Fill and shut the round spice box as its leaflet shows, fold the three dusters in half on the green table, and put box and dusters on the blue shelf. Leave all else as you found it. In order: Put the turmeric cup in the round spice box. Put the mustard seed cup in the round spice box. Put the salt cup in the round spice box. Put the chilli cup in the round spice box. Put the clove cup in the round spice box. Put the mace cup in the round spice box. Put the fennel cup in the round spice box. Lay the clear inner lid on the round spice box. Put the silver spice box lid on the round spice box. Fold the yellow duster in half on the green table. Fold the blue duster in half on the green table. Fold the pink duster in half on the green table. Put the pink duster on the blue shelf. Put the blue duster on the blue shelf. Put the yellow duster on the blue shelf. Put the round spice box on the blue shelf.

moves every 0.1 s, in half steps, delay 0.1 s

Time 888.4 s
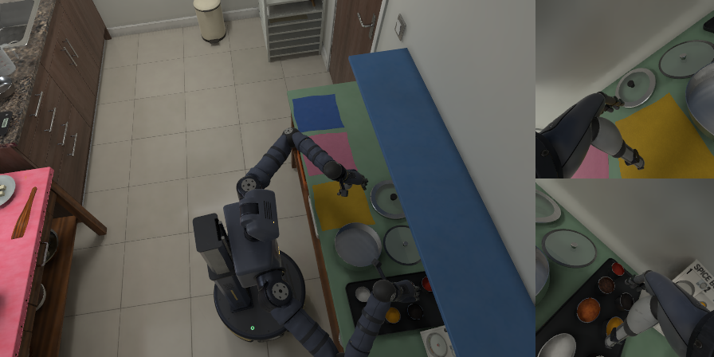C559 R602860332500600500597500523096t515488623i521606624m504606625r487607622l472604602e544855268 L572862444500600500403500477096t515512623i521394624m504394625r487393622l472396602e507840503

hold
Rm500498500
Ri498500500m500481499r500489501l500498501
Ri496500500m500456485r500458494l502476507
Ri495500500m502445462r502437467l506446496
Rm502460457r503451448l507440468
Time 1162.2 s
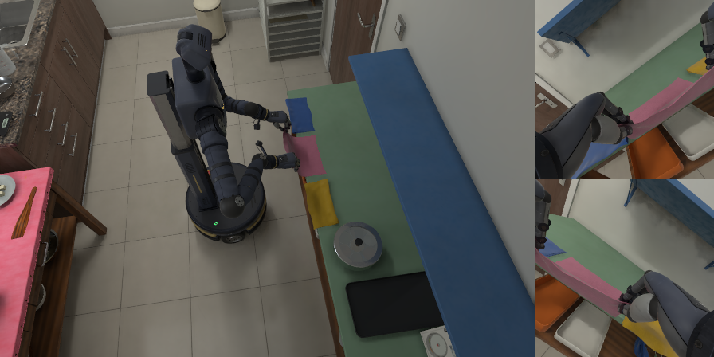C559 R510873488529594516592468524000t514542625i521552626m504549625r487547622l473549610e449808402 L502872540532594493405532495000t515460625i522450626m504451626r487454622l472451609e416873595

R532490506498500515500 L532490506498500515500e570482518
R534492505498500515500 L534492508498500515500e567480518
R534492505499500514500 L532494506498500515500e564478518
R532494506499500514500 L532496506498500515500e560476516
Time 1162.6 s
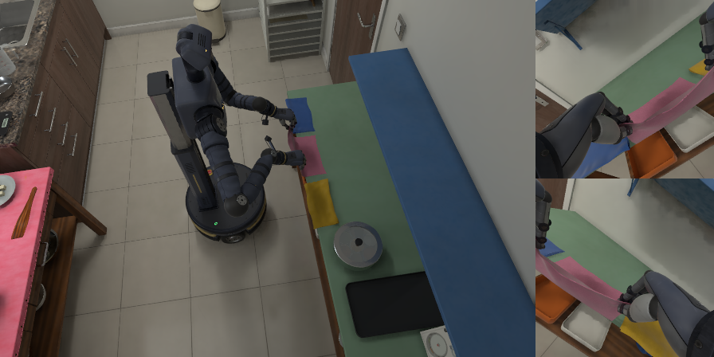C559 R516871489518597515595479524000t514542625i521552626m504549625r487547622l473549610e453810404 L509871541522597491402521495000t515460625i522450626m504451626r487454622l472451609e431869598

R532496506498500515500 L532496506499500514500e551478508
R534498505496500514500 L532498506499500514500e548478508
R534502505496500514500e530506516 L534500505496500514500e548474511
R532504506498500515500 L535502506496500514500e542476508
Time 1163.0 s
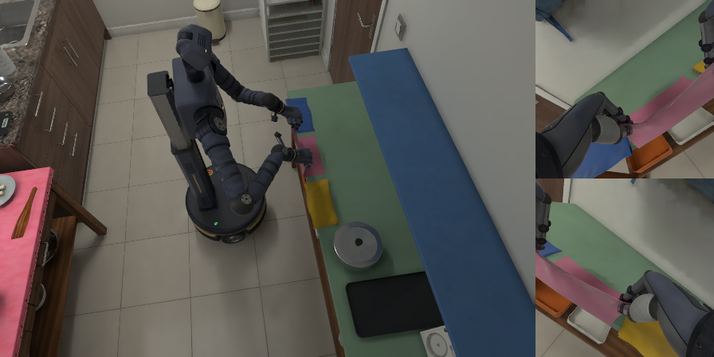C559 R523870490507599513596490525000t514542625i521552626m504549626r487547622l473549610e459812407 L515870542511599490401510495000t515459625i522450626m504451626r487454622l472451609e442863601

R532504506498500515500 L532504506498500515500e539476508
R532506506498500513500 L532506506498500515500e540472512
R532506506498500513500 L532508506496500514500e535476506
R531510505498500515500 L532510506498500513500
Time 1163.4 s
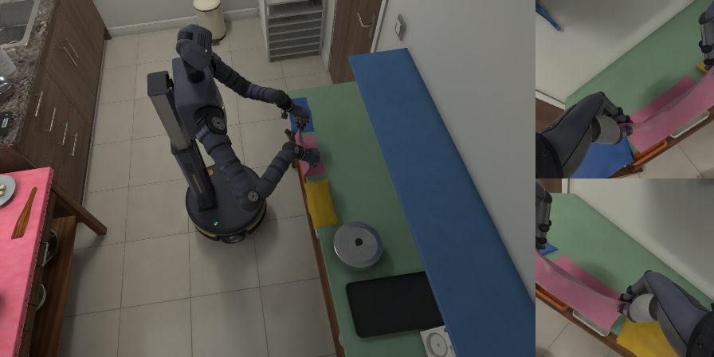C559 R530871491496599512597501525000t514542625i521552626m504549626r487547622l473549610e466814412 L522871543499599488400499495000t515459625i522450626m504451626r487454622l472451609e450858602

R531510505498500515500 L531510505499500514500
R531512505498500513500 L531512505498500515500
R531514505498500513500 L529514506496500514500
R528514504496500514500 L528516504498500513500
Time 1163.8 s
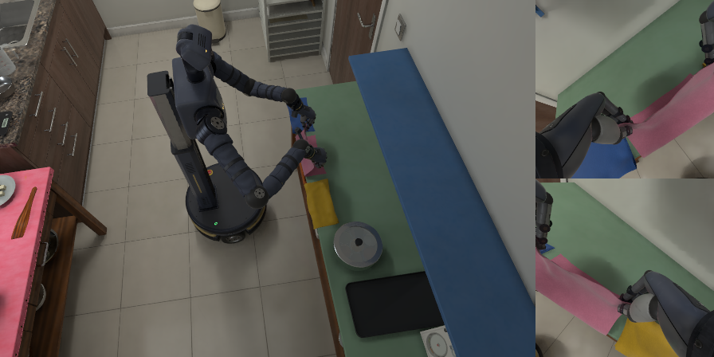C559 R536874492485598510596512525000t514542625i521552626m504549626r487547622l473549610e472817417 L529874544488598486401487495000t515459625i522450626m504451626r487454622l472451609e455854600

R528516504496500514500 L528516504498500513500
R528518504498500515500 L525518504498500515500
R525522504498500515500 L525520504498500515500
R525522504498500513500 L525522504498500513500
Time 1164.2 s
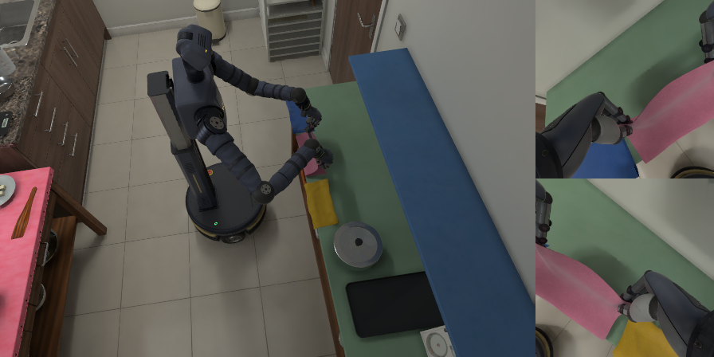C559 R542878493474596508594524525000t514542625i521552626m504549626r487547622l473549610e478820424 L534878545477596485403476495000t515459625i523450626m504451626r487454622l472451609e460851596

R522524504498500513500 L522522504498500513500e523474498
R521524503496500514500 L520524504498500513500e528468504
R521524503498500513500 L521524505498500513500e526468509
R518526502498500510500 L518526505498500510500e522474504
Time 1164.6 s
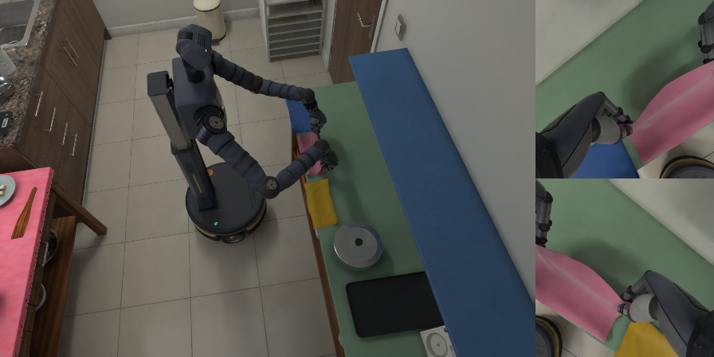C559 R546883494464593506591534525000t514542625i521552626m504549626r487547622l473549610e484822431 L539883545467593483406466496000t515459625i523450626m504451626r487454622l472451609e466844596

R514528504 L514526504e514484501
R510528502 L511528501e507490502
R506526500 L507526502500500500500e505494503
R506524500 L505522503e504496504
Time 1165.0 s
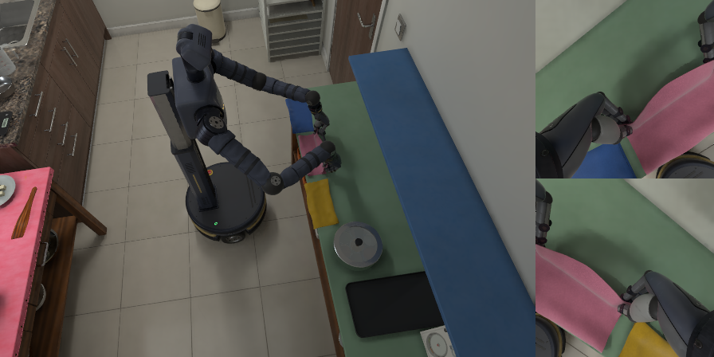C559 R549889495461592506590537524000t514542625i521552626m504549626r487547622l473549610e485824434 L542889546464592483407463496000t515459625i523450626m504451626r487454622l472451609e468842597

R504520502 L503520500e501498501
R503516500 L501516501
R500512500 L500512500
R500508500 L500510500
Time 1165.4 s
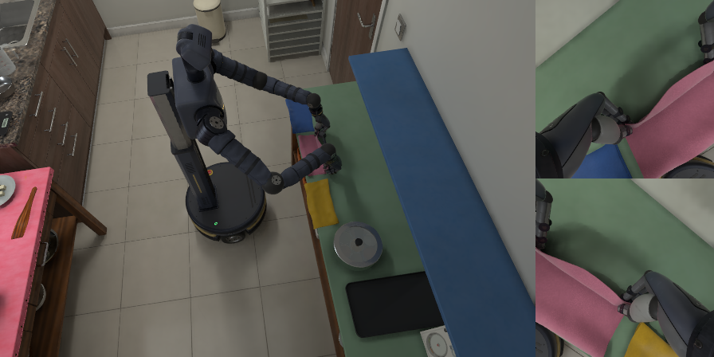C559 R550893495461592506590537524000t514542625i521552626m504549626r487547622l473549610e485826436 L542893546464592483407463496000t515459625i523450626m504451626r487454622l472451609e468841597

R500504500
hold
hold
hold
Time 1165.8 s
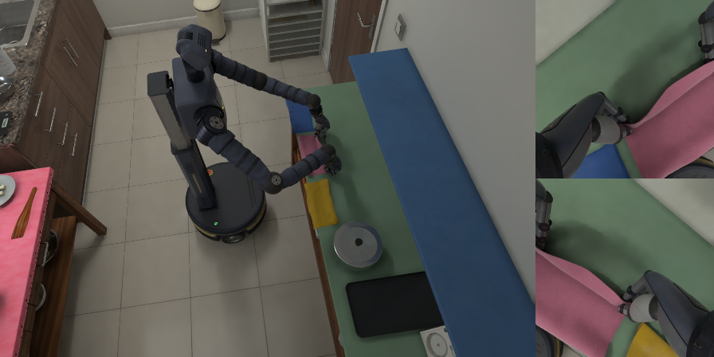C559 R550894495461592506590536524000t514542625i521552626m504549626r487547622l473549610e485826436 L542894546464592483407463496000t515459625i523450626m504451626r487454622l472451609e468841596

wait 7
R503500500t503517493i499488495m501496497r500501500l499501500 L501500501t502482493i497510496m501506497r500498500l500499500
R506498500t502506497i500500499m500503499r500507501l500504500 L504498502t501493496i498500499m500498498r500492501l498493501
R506496500t501491499i499509500m500514500r500513501l498519501 L506496500t501507499i499489500m500489500r500485501l499485501
R504496502t501485500i499514500m500518501r500515500l500518500 L506498500t501515500i500484501m500486500r500484501l501481500e508490503
R504498502t501484500i499516499m500514500l500512500 L506498500t501517501i500484500m500488500r501490499l501485499e509488508
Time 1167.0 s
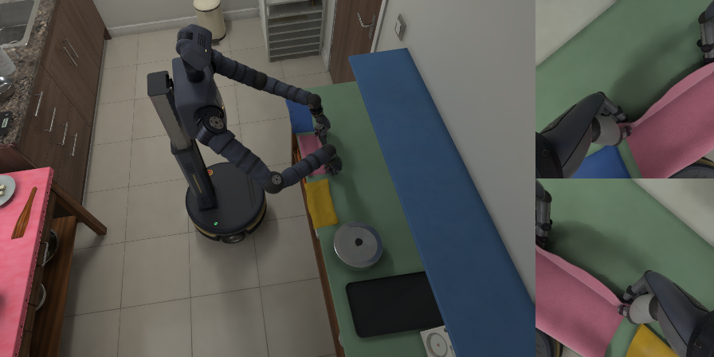C559 R551893495461592506590537524003t515538624i521555626m504558625r487557622l471560611e486826437 L543893546464592483407463496002t515461623i521444626m504444625r487442622l471441610e469840596

R505498503t500491500i500510499m500506500r500508499l501505499 L505496503t500510501i500491500m500491500r500492499l501493499e508488506
R507496502t500497500r500505500l501503499 L507496502t500503500i500497499
R506496500 L506498500r500497500
R506498500 L504498499i500501500
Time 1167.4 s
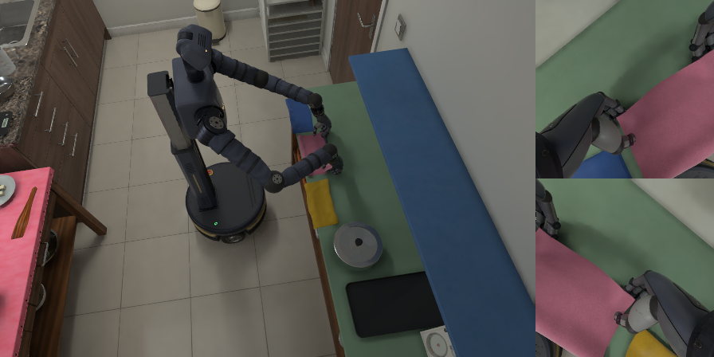C559 R552893495461592506590537524027t515526624i521568625m504568625r487567622l473569609e487826437 L545893546464592483407463496027t515475625i521432625m504433626r487432621l472430609e470838597

R504496502r500501500 L504496502
R504494502 L504494502
R504494502 L504494502
R504492502 L506490500
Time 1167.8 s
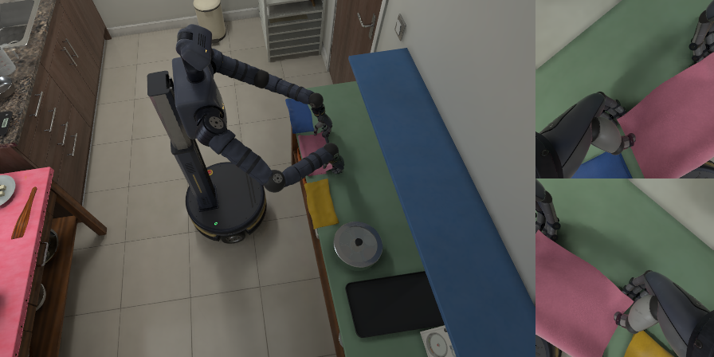C559 R554892495461592506590537524027t515526624i521568625m504568625r487568622l473570609e487825438 L546892547464592483407463496027t515474624i521433626m504432626r488432621l472430609e471838596

R506490500 L506488500e508486506
R507486499500500497500 L506484500500500497500e509484513
R506482500502500493500 L505484503502500493500e505490517
R501478501501500483500 L501480501504500483500
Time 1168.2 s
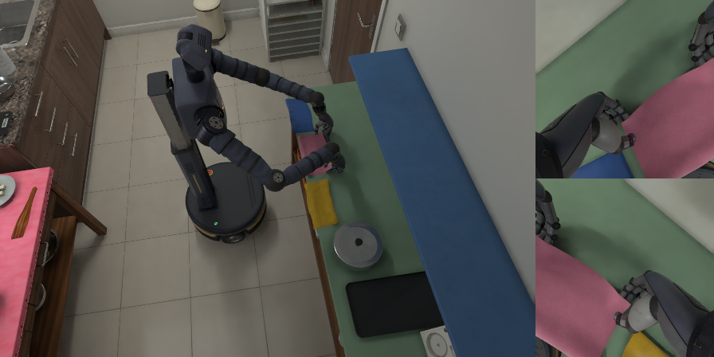C559 R555890495462592506590535524027t515526624i521568625m504568625r487568622l473570609e487824438 L547889547466592483407465496027t515474624i521433626m504432626r488432621l472430609e473835598

R494480503502498472500 L494480500507502472500
R484484501503498468500 L486484496507502469500
R477488499503498468500 L480488496506502468500
R475492499503498468500 L475494496508502466500
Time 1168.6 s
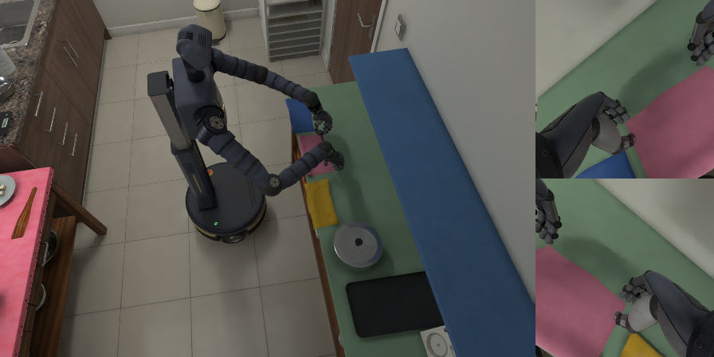C559 R554886495482598507595516526027t515526624i521568625m504568625r487568622l473570609e481824429 L546886547484598488401484496027t515474624i521433626m504432626r488432621l472430609e468840606

R476496500503498468500 L475496496507504469500
R479496500503498470500 L478496496506504473500
R482498500503498476500 L482498498504502478500
R484500501502498485500 L486498496504500483500
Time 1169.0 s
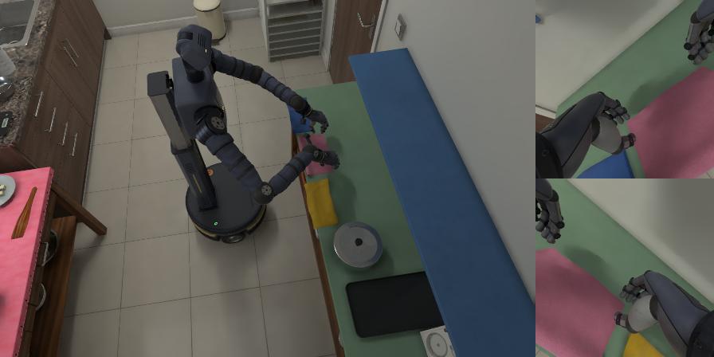C559 R550885495505599509596493527027t515526624i521568625m504568625r487568622l473570609e473826422 L542885546507600493400506498027t515474624i521433626m504432626r488432621l472430609e462845612

R490500501501498489500 L492500500502500487500
L496500498
hold
R500500500500500500500
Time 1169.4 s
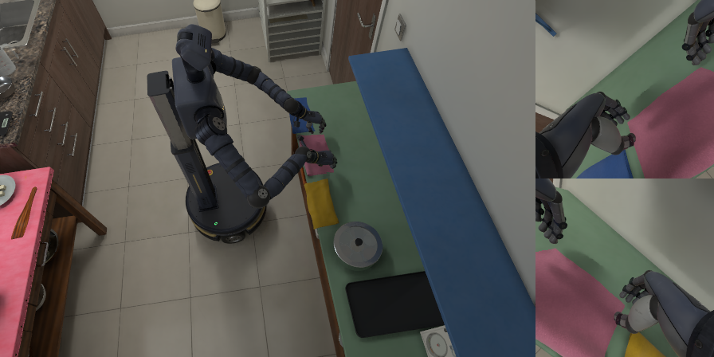C559 R548885496512599510595486528027t515526624i521568625m504568625r487568622l473570609e471826421 L541885546514599494401514498027t515474624i521433626m504432626r488432621l472430609e460847613

hold
L500500500501500499500
R500502500500500497500 L501504501
R500506500e500498500 L503508500503500497500
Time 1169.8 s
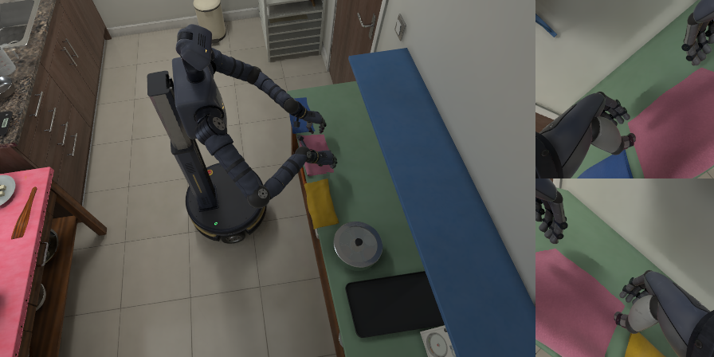C559 R549885496512599510595485528027t515526624i521568625m504568625r487568622l473570609e471826421 L541885546515599495401515498027t515474624i521433626m504432626r488432621l472430609e460847612

R501512501499500496500 L503512500502502496500
R504514502499500493500 L503514497503502495500
R504518504499500490500 L506518497503500492500
R504520504499500490500 L507520496505500490500
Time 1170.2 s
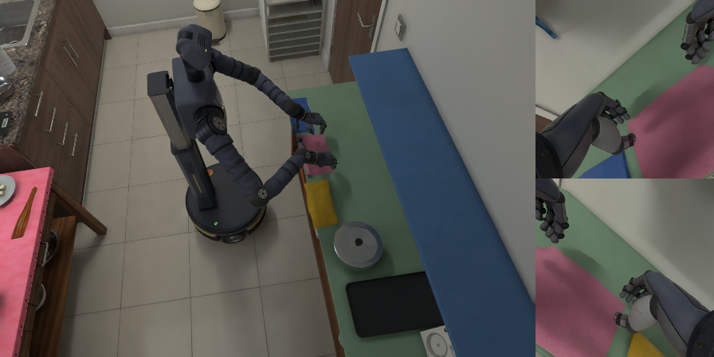C559 R549888496517598509594481528027t515526624i521568625m504568625r487568622l473570609e470828421 L542888545519598497402519499027t515474624i521433626m504432626r488432621l472430609e459848611

R504524504498498489500 L506524497505500490500e497506497
R503524503498500489500 L504522499505500490500
R501520501499500493500 L503520500
R500516503 L500518500502502496500
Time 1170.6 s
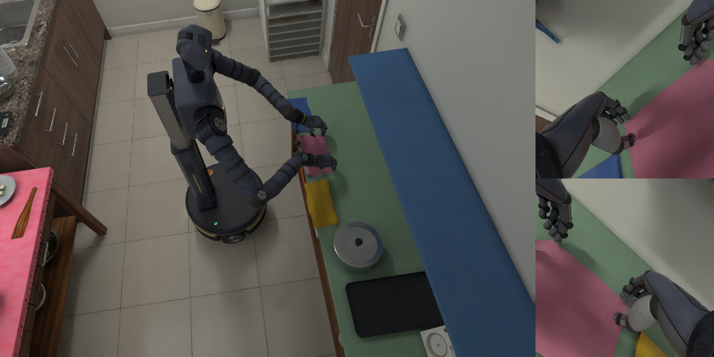C559 R550893497524597508592475529027t515526624i521568625m504568625r487568622l473570609e468833423 L543893545525597500403525500027t515474624i521433626m504432626r488432621l472430609e458849610

R499512501 L500512500
R499508499 L499510501
hold
R500504500
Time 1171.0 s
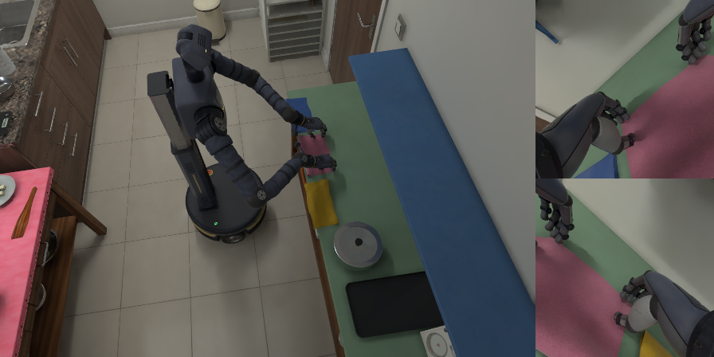C559 R550894497524597508592474529026t515526624i521568625m504568625r487568622l473570609e468834423 L543894545526597500403526501026t515474624i521433626m504432626r488432621l472430609e458850610

R499504499 L497504500
R496502498 L494502500
R493502498 L492502500t499501501
R487502498 L486502499
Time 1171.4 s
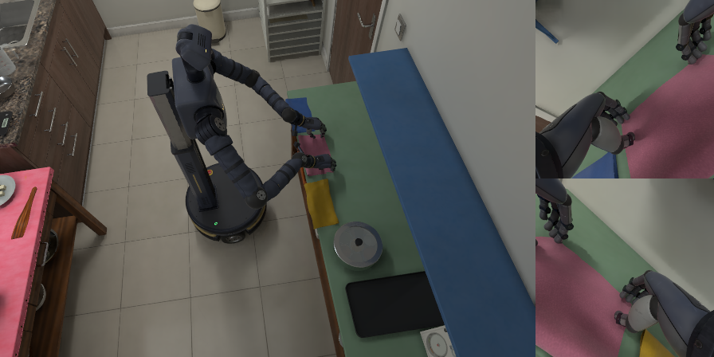C559 R549894497524597508592475529025t515528624i521568625m504568625r487568622l473570609e468834423 L542895545526597500403526501023t515471624i521433626m504432626r488432621l472430609e457850610

R485502498 L483502499t499504501
R486502499t499497501 L483500499
R487502498t499496501 L483502496t500506501
R487502498t499495501 L483502496t500506501
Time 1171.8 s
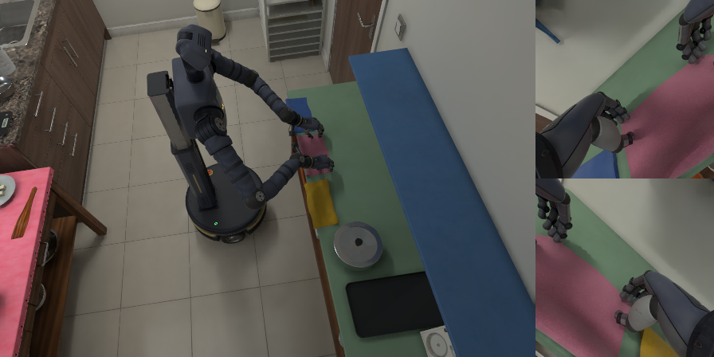C559 R547895496524597508592474529024t515529624i521568625m504568625r487568622l473570609e466833422 L539895545526597500403526501024t514472624i521433626m504432626r488432621l472430609e455851611

R485502498 L483502499
R485502498t500494501 L483502499t501506501
R487502498 L483502499
R487502498t500494501 L483502499t501507501
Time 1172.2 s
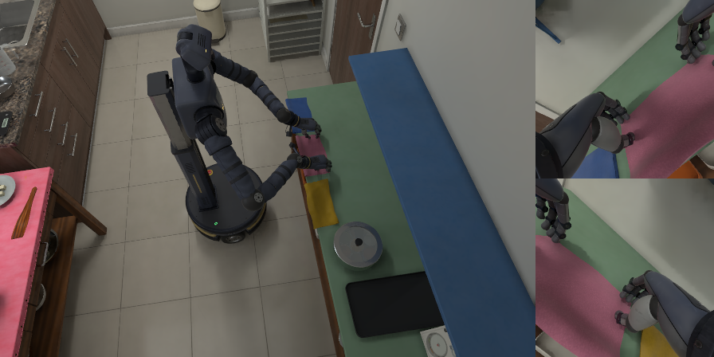C559 R544894496524597508592474529025t515528624i521568625m504568625r487568622l473570609e464833420 L535894544526597500403526501025t515473624i521433626m504432626r488432621l472430609e454853612

R486502499t500494501 L485502498t500507500
R486502499 L485504498
R490502498 L487504498
R493502498t500494501 L490502498
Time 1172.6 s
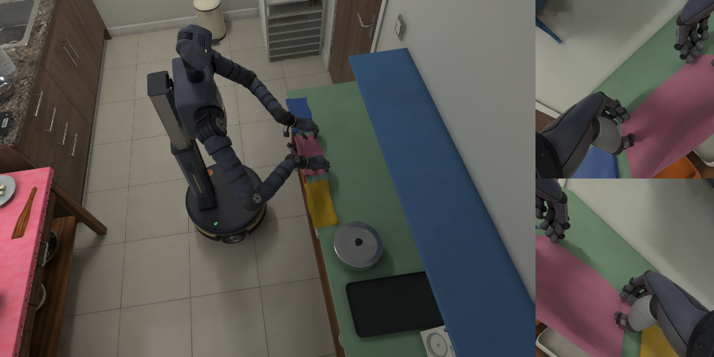C559 R541894495524597508592474529026t515527624i521568625m504568625r487568622l473570609e463833419 L532894544526597500403526501026t515474624i521433626m504432626r488432621l472430609e452854613

R496502498
hold
hold
R499500499t499492501i500502500m500502500r500502500l500502500 L500500500t500507501i500498500m500498500r500498500l500497500
R499496499t499490501i500504500m500504500r500504500l500504500 L500496500t500509501i500496500m500496500r500496500l500495500
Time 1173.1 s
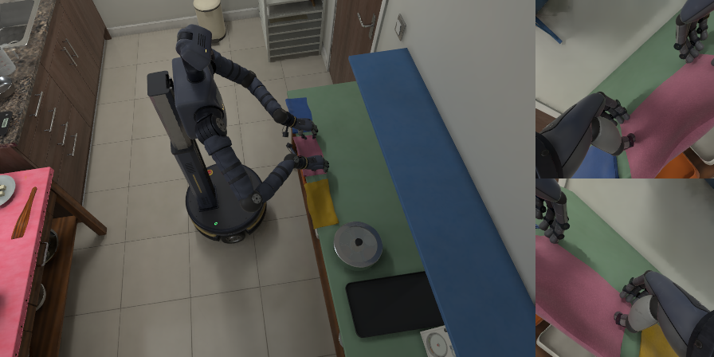C559 R541894495524597508592474529028t515525625i521568625m504568625r487569622l473570609e463833419 L532894544526597500403526501027t515475624i521432626m504432626r488432621l472430609e452854613

R500492500t499490501 L500490500t500510501e505492503
R500486500500500497500t499491500i500503500m500504500r500504500l500504500 L500486500t499509501i500496500m500496500r500496500l500496500e507492505
R500480500502500493500t500494500i500502500 L499482499500500494500i500497500r500497500e501496504
R496478498503500489500t500500499i500503500m500503500r500503500l500504500 L494480500501500489500t500500499i500496500m500496500r500496500l500496500e495502507
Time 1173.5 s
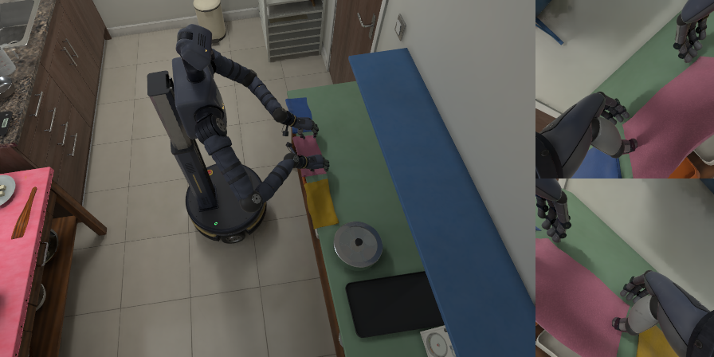C559 R541891495526596509592472529044t514514625i521573625m504573625r487574622l473575609e462832418 L532892544527596500404527501043t515485625i521427626m504427626r488427622l472424609e453853614

R487480498504500483500t501503499i500503500m500503500r500503500e480498486 L489478499501500480500t500497500
R479482497506500476500t501502499i500504500m500504500r500504500l500504500e470504484 L483482499501500475500t500499500i500496500m500496500r500496500l500496500
R475488496507500472500 L476488497501500475500
R471496494509500474500t500497500i500504500m500504500r500504500l500504500 L472494496501500475500t500502500i500497500m500497500r500497500l501497500
